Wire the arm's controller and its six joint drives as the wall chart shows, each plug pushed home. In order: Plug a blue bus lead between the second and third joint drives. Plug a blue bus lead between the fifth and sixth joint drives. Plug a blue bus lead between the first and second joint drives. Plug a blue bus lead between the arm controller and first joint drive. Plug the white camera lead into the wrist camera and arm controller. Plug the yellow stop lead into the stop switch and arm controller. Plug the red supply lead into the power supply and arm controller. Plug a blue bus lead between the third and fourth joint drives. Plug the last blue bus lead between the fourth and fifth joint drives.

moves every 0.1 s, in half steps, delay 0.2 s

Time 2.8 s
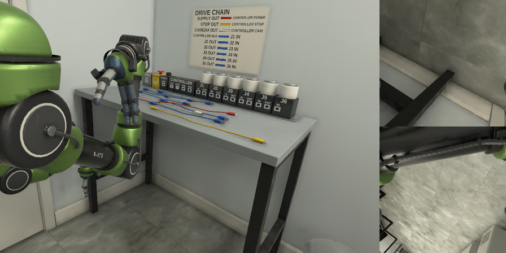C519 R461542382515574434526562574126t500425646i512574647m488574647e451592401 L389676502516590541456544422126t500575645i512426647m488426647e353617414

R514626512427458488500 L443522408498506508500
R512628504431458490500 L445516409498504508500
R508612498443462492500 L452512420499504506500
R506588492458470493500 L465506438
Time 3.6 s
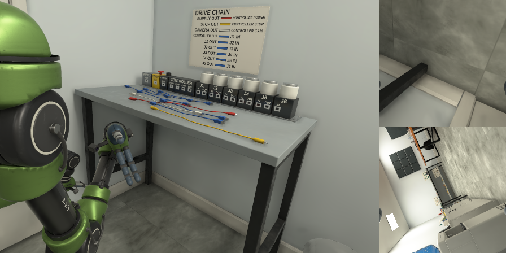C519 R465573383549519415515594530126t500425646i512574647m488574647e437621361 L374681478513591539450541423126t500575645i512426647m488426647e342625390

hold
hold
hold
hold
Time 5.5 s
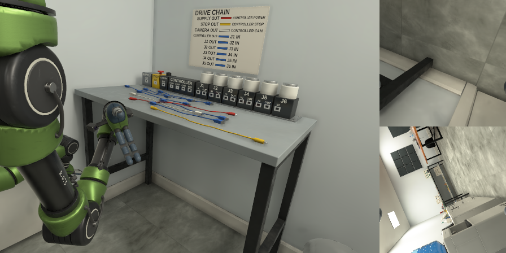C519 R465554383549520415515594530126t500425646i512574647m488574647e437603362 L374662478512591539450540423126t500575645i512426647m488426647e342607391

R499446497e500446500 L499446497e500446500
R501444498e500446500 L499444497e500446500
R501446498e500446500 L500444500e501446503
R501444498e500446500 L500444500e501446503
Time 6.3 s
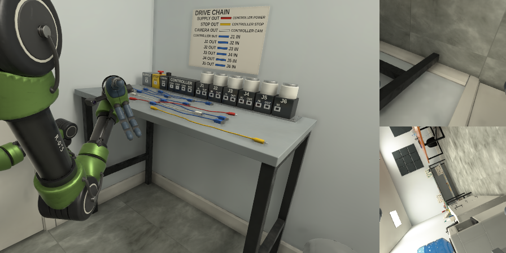C519 R465536383549520415515594530126t500425646i512574647m488574647e437585362 L374644478512591539450540423126t500575645i512426647m488426647e342589391

R500448500e500446500 L499446497e500446500
R501446498e500446500 L498446499e501446503
R499446497e500446500 L498446499e501446503
R499446497e500446500 L500446500e501446503
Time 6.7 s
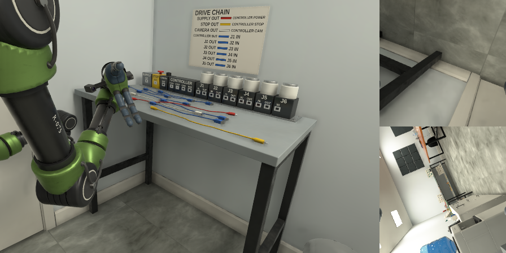C519 R465527384549520415515594530126t500425646i512574647m488574647e437576362 L374634478512591539450540423126t500575645i512426647m488426647e342580391

R499448497e500446500 L501446498e501446503
R499446497e500446500 L501444498e501446503
R501446498e500446500 L501444498e502446501
R501444498e500446500 L500444500e501446503
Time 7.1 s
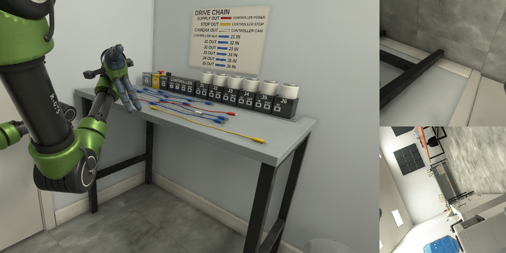C519 R465518383549520415515594530126t500425646i512574647m488574647e437567362 L374626478512591539450540423126t500575645i512426647m488426647e342571391

R501446498e500446500 L498446499e501446503
R499446497e500446500 L498444499e501446503
R499448497e500446500 L499448497e500446500
R499454497e500448496 L501454498e500446500
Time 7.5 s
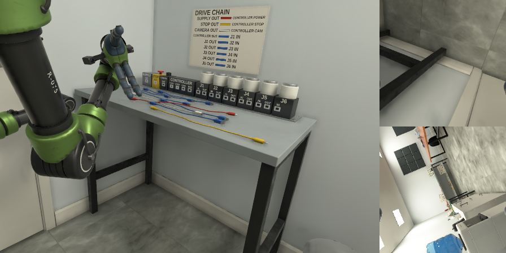C519 R465509384549520415515594530126t500425646i512574647m488574647e437558362 L374616478512591539450540423126t500575645i512426647m488426647e342562391

R499464497e500454496 L501464498e502452501
R499476497e500468496 L500474500e501466503
R501486498
hold
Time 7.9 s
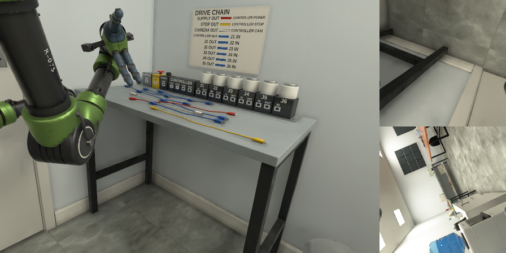C519 R465502383549520415515594530126t500425646i512574647m488574647e437550361 L374610478512591539450540423126t500575645i512426647m488426647e342553391

hold
hold
hold
R499496497 L499496497
R499490497e500492500 L499490497e500492500
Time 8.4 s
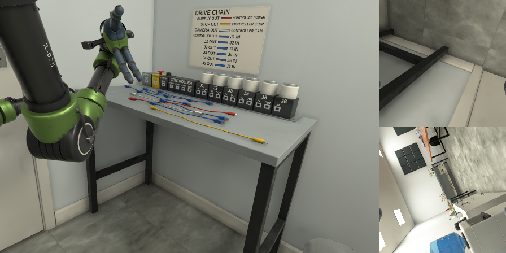C519 R465501383549520415515594530126t500425646i512574647m488574647e437549361 L374609479512591539450540423126t500575645i512426647m488426647e342553391

R499482497e500482500 L501482498e502482501
R499472497e500472500 L501470498e501472503
R499462497e500462500 L501462498e501462503
R499452497e499454502 L499452497e501454503
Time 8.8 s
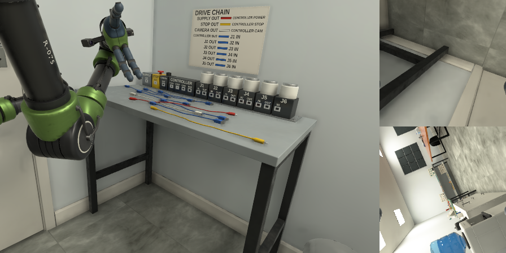C519 R465499383549520415515594530126t500425646i512574647m488574647e437547361 L374607478512591539450540423126t500575645i512426647m488426647e342551391

R499442497e500448504 L498442499e501448503
R499434497e501444507 L498434499e501446503
R501436498e501444507 L500434500e501446503
R501442498e500446504 L501438498e501446503
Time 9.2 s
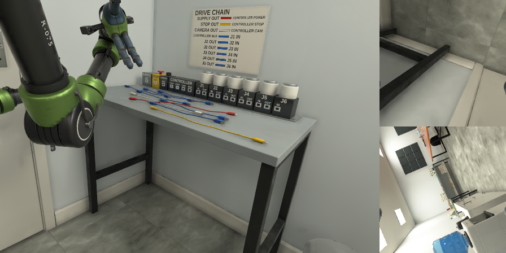C519 R465490383549520415515594530126t500425646i512574647m488574647e437539361 L374598478512591539450540423126t500575645i512426647m488426647e342543391

R501446498e500448500 L501444498e501448503
R499450497e500448500 L501448498e501448503
R499448497e500448500 L501448498e501448503
R499446497e500448500 L501446498e501448503
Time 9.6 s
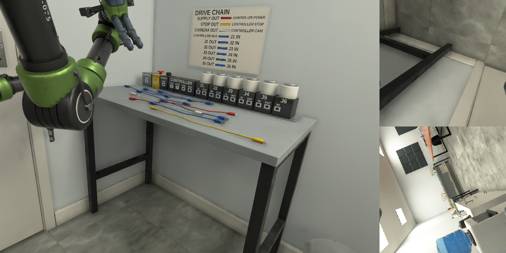C519 R465480383549520415515594530126t500425646i512574647m488574647e437530362 L374588478512591539450540423126t500575645i512426647m488426647e342534391

R499446497e500448500 L498446499e501448503
R499448497e500448500 L498448499e501448503
R499448497e500448500 L498446499e501448503
R501448498e500448500 L501446498e501448503
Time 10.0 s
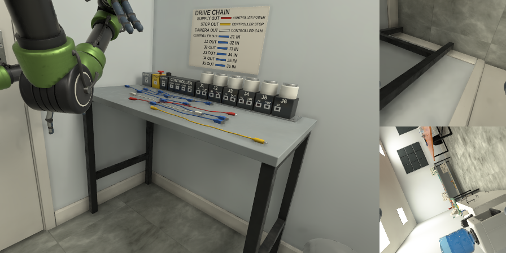C519 R465471383549520415515594530126t500425646i512574647m488574647e437521362 L374579478512591539450540423126t500575645i512426647m488426647e342525391

R501448498e500448500 L501446498e501448503
R501450498e500448500 L501450498e501448503
R499448497e500448500 L499448497e501448503
R499448497e500448500 L499448497e501448503
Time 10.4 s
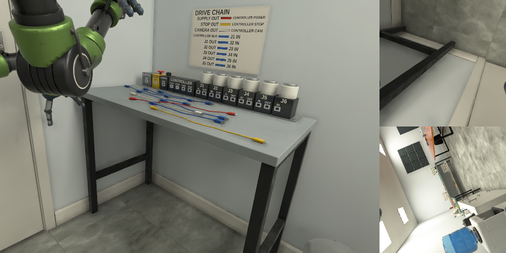C519 R465463384549520415515594530126t500425646i512574647m488574647e437512362 L374571478512591539450540423126t500575645i512426647m488426647e342516391

R499444497e499448502 L499444497e501448503
R499448497e500448500 L499446497e501448503
R499448497e500448500 L501446498e501448503
R499448497e500448500 L501448498e501448503
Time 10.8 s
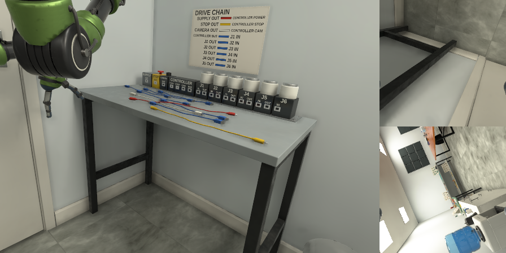C519 R465454384549520415515594530126t500425646i512574647m488574647e437503362 L374562478512591539450540423126t500575645i512426647m488426647e342507391

R499448497e500448500 L501448498e501448503
R499448497e500448500 L498448499e501448503
R499448497e500448500 L498448499e501448503
R501446498e502448501 L498446499e501448503
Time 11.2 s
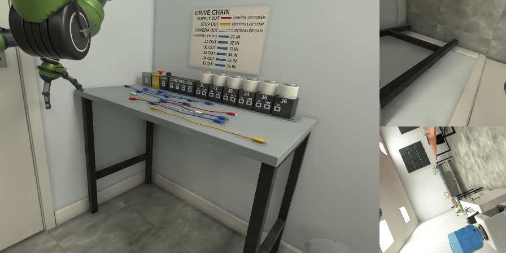C519 R465445384549520415515594530126t500425646i512574647m488574647e437494362 L374553478512591539450540423126t500575645i512426647m488426647e342498391

R501446498e502448501 L501446498e501448503
R501448498e500448500 L501446498e501448503
R499450497e501448498 L501448498e501448503
R500456496e500448496 L499454497e501448503
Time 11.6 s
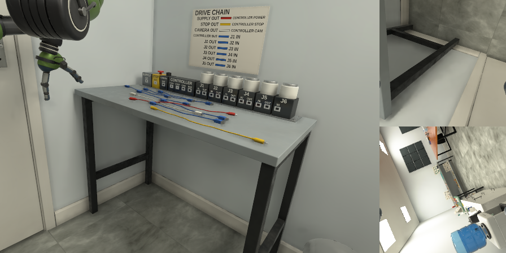C519 R465436384549520415515594530126t500425646i512574647m488574647e437486362 L374544479512591539450540423126t500575645i512426647m488426647e342490391

R500464496e501454494 L499464497e501452503
R499474497e500466496 L499474497e501464503
R499484497
hold
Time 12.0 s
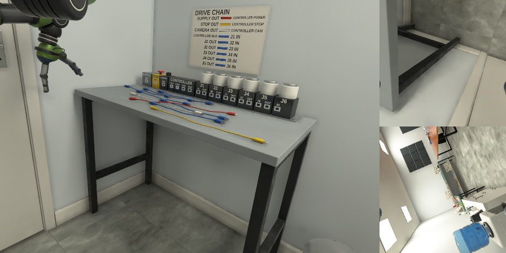C519 R465430383549520415515594530126t500425646i512574647m488574647e437478361 L374538478512591539450540423126t500575645i512426647m488426647e342481391

hold
hold
R505476503485496499500t500506500i500494500m500494500 L497496496t500493500i500507500m500507500
R511454513469492495500t500512500i500488500m500488500 L497496494t500488500i500512500m500512500
R518426530447486492500 L496496491t500488500i500512500m500512500
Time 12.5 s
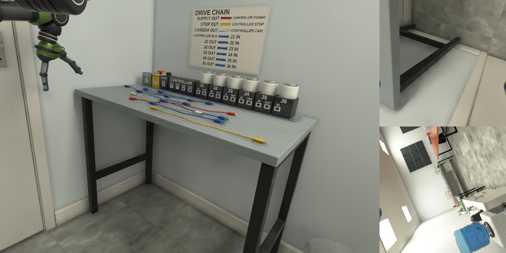C519 R465429384549520415515594530126t500425646i512574647m488574647e437477361 L374537479512591539450540423126t500575645i512426647m488426647e342481390

R522408548433482489500t500511499i500490499m500490499 L496498491t500489500i500511500m500511500
R523402567424478489500t500511500i500489500m500489500 L494498490t500489500i500511500m500511500
R519408583420478489500t500511500i500489500m500489500 L494498490502502501500t500489500i500511500m500511500
R515420599418476488500t500512500i500488500m500488500 L493498487t500489500i500511500m500511500
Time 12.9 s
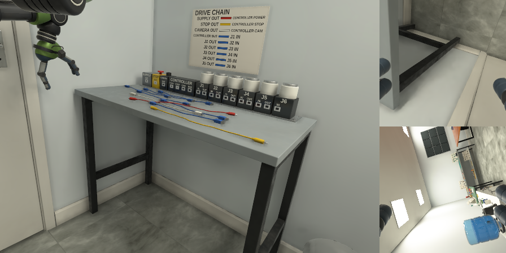C519 R468416389556492418518598502103t500439646i512560647m488560647e437478359 L374537477512591539450540423103t500561646i512441647m488441647e342481389

R509432609417476489500t500511500i500489500m500489500 L495498488t500489500i500511500m500511500
R504448620417476489500t500511500i500488500m500488500 L495498488t500489500i500511500m500511500
R499464629417476489500t500512500i500488500m500488500 L495498488t500489500i500511500m500511500
R492484637417474489500t500512500i500488500m500488500 L493498487t500489500i500512500m500512500
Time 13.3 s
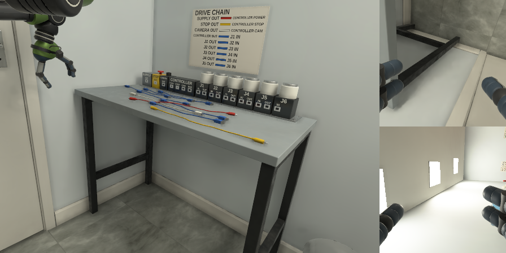C519 R471402407564454438526588461076t500453646i512546647m488546647e437479355 L373537476512591540449540424076t500547646i512454647m488454647e341481387

R488502641417474489500t500501500i500499500m500499500 L492498489t500499500i500501500m500501500
R482522643417474489500t500510498i500492499m500492499 L494498490t500490498i500508499m500508499
R479540641417474489500t500504500i500496500m500496500 L494496490502502501500t500496500i500504500m500504500
R474560638417474489500t500510498i500492499m500492499 L495496488t500495500i500505500m500505500
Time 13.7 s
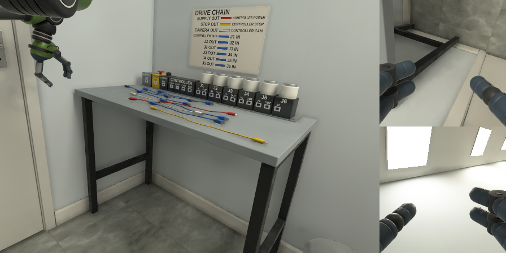C519 R470398431566429476538560429057t500462646i512536647m488536647e437480351 L371537474512591540449540424058t500538646i512463647m488463647e340482385

R470578632416474491500t500521494i500483496m500483496 L495496488t500492499i500507499m500507499
R466596622416476491500t500505499i500496499m500496499 L495498488t500479494i500516496m500516496
R462612613416476491500t500495502i500503501m500503501 L493498487t500501500i500501500m500501500
R458628600415474493500 L492498489t500506501i500496501m500496501
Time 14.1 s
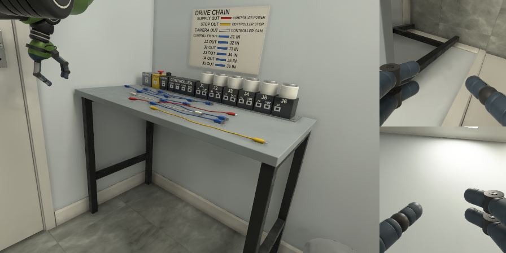C519 R465408456562425521551520416029t500478642i512524645m488524645e437481347 L371537473512591540448541425042t500530645i512470646m488470646e339482384

R455640587417474494500t500492502 L492498489
R451654569417474494500 L494496490t500505501
R451662553417474494500 L495496488502500501500
R451668533417474494500 L495498488
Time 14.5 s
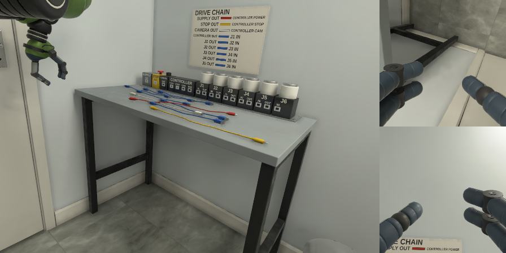C519 R458431474553442562563478425044t500469645i512530647m488530647e437481343 L370537471512591540448541425044t500531645i512470646m488470646e339482382

R451672515419474495500 L493498487
R453674495420474496500 L493498487500502500500
R453676477420474496500 L494496490
R455672457420476496500 L494496490
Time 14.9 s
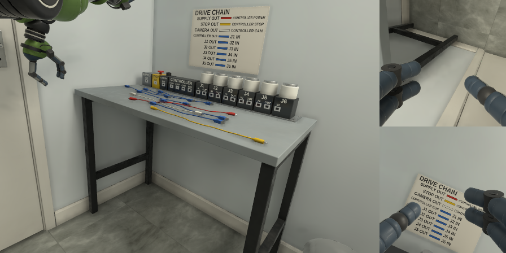C519 R450460481541477588570446453045t500468645i512531647m488531647e437482338 L369536469512591541448541425046t500532645i512469647m488469647e338482380

R456666442420476496500 L494498490502500501500
R459660424420476496500 L495498488
R463654408422476497500 L495498488
R467642392422476497500 L495496488
